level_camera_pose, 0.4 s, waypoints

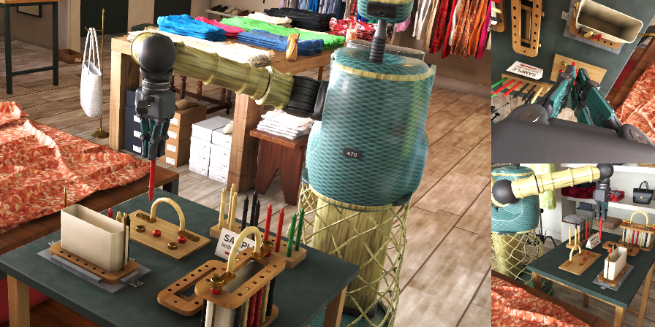R -166 519 1378, 2 100 0, -84 1 54, 6. Base. Camera 801, 4 36 93, 99 -10 0
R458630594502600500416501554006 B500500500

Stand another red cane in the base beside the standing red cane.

R430635587500600500416501554000
